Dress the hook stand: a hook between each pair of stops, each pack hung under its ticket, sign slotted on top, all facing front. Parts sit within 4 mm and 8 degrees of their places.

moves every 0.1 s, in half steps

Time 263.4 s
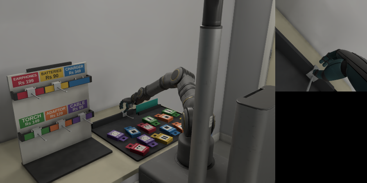C520 R480658605480596522437470572027t518537604i518576605m503576605e549583522

R499536498
R502526499
hold
hold
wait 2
Rt498512495i500494500m500494500
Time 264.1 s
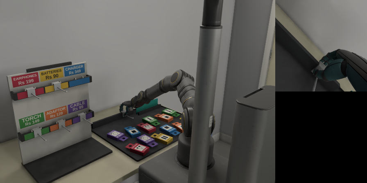C520 R480663604480596522437471572027t518537604i518576605m503576605e549586523

hold
Ri500494500
Rt499510494i500494500m500494499
Rt498511494i501494500
Rt497511493
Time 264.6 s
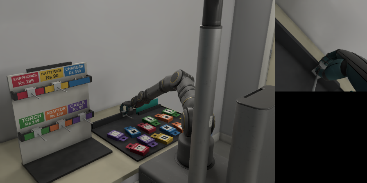C520 R480663604480596522437471572017t516544601i518573605m503573605e549586523

Rt496511493
Ri500494500
Rt499511494
hold
hold
R500478500
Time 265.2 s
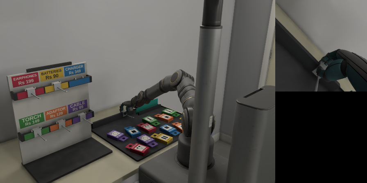C520 R480663604480596522437471572017t513544600i518572605m503573605e549586523

R500458500
R499438498
R499432496
R494424485499500498500
R486414471496500495500
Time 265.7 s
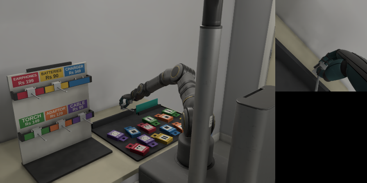C520 R480650603481596522437471572017t513544600i518572605m503573605e549578520

R474404449496502491500
R465396431494502489500
R463394415494504489500
R465394406496504491500
R467396402496504491500
